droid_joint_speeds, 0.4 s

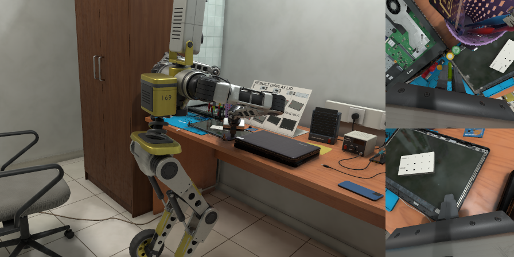R joints 79 25 -110 112 -144 45 60, 407 46 772, 38 51 -78, 79 -61 -2, 0. L joints 110 58 -121 86 -81 74 167, 496 373 872, 7 2 -100, -60 -80 -5, 10. Torso joints 337. Base. Camera -671 -1324 1320, 49 82 -29, 86 -50 4

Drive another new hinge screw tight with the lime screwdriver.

[0.00, 0.00, 0.00, 0.00, 0.00, 0.00, 0.00, 1.00, -0.01, 0.00, 0.00, 0.00, 0.00, -0.01, 0.00, 1.00, 0.000, 0.000, 0.000, 0.000]
